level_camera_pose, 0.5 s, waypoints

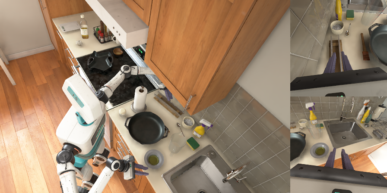R 146 1245 396, 76 64 7, 9 0 -100, 23. L 375 1353 1067, 39 81 -43, -68 -6 -73, 23. Base. Camera 1473, 9 78 62, 99 -11 0
R537811349576564507509500400023 L594838517539581457432494427023 B500500500

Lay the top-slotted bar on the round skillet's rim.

R537811349576565508510501401023 L596843531542580458429500430023
